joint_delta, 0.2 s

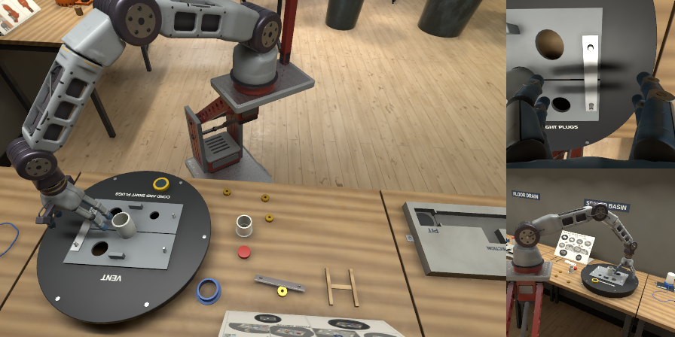R joints 76 65 67 1 47 47, 360 -688 112, 2 -1 -100, -56 -83 0, 126, tips 18 -74 146, 18 73 147, -18 73 147, -18 -74 147. Torso joints 564. Base. Camera 968 -509 836, -55 36 -75, 52 85 3

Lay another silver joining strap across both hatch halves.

R499476510500514501494t500511501i500495500m500495500r500505500 B500500500
